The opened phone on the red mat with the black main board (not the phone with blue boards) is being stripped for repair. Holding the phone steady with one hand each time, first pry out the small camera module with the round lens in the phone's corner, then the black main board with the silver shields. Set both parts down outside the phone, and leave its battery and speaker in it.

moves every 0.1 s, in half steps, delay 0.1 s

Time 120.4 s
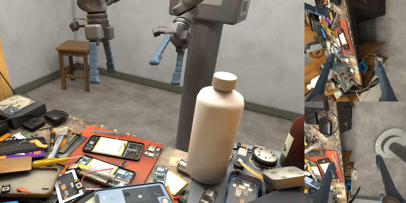C528 R464583445510599487525510596124e439533533 L515577443473571434558566547124e559462447

hold
hold
hold
hold
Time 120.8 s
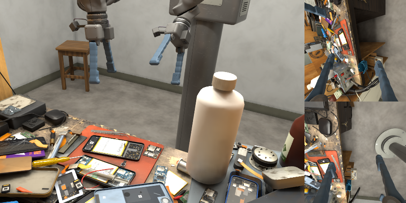C528 R464583445510599487525510596124e439533533 L515577443473571434558566547124e559462447

done
